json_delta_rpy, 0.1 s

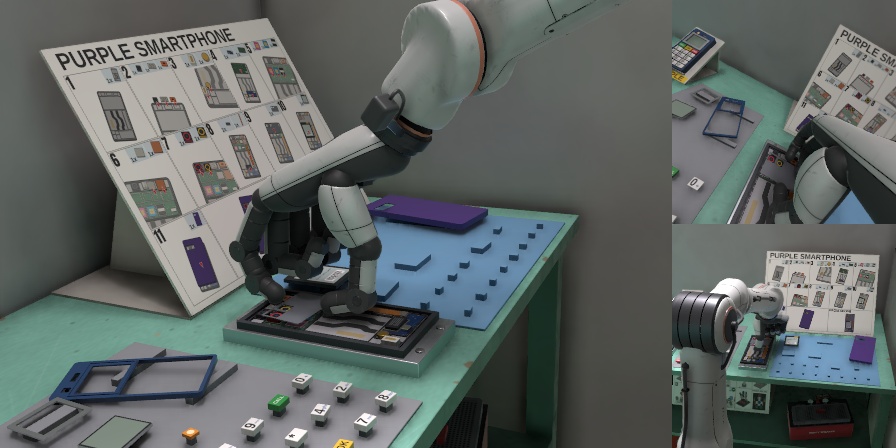R 671 34 780, 2 16 -99, 100 -3 2, 25, tips 23 34 154, 24 99 156, 9 62 105, -14 57 94, -30 55 85. Base. Camera 281 654 1098, 47 -83 -30, -88 -47 -5

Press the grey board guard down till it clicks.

{"arm": {"position": {"x": -0.5, "y": -0.3, "z": 1.0}}}
